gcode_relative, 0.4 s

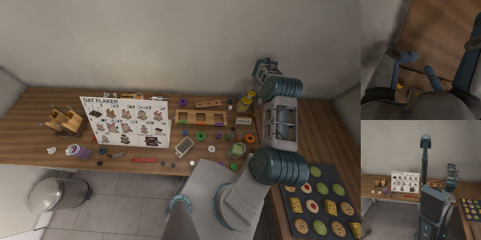R 728 48 46, 8 -33 -94, -98 -18 -2, 30, tips 0 -24 157, 124 0 138, 0 25 158, -125 0 137. Base. Head 34 62. Camera -6 199 757, 39 26 -88, 56 -83 0

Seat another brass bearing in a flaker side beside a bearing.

G91 G1 X9.8 Y-13.0 Z-0.3 A0.0 B0.0 C0.0 S29.6
M100 (ring) 1.5 0.0 1.6
